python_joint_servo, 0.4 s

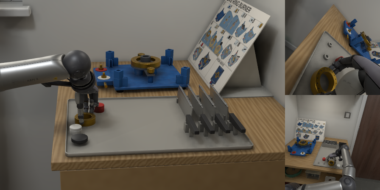R joints 131 79 56 87 -50 -82 -67, 447 -334 25, 0 -1 -100, 30 95 -1, 53, tips 12 5 105, 20 71 105, 5 71 105, -8 34 54. Torso joints 613. Base. Camera 446 -1548 549, 12 93 -36, 99 -12 2
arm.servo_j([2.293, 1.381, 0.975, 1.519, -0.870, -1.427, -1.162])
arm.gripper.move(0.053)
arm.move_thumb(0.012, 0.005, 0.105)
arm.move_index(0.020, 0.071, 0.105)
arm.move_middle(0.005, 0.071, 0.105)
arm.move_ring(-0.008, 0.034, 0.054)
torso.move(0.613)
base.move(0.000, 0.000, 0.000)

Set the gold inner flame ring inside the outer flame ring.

arm.servo_j([2.220, 1.390, 1.068, 1.523, -0.890, -1.440, -1.148])
arm.gripper.move(0.037)
arm.move_thumb(0.013, 0.021, 0.104)
arm.move_index(0.020, 0.062, 0.105)
arm.move_middle(0.005, 0.064, 0.104)
arm.move_ring(-0.008, 0.034, 0.051)
torso.move(0.630)
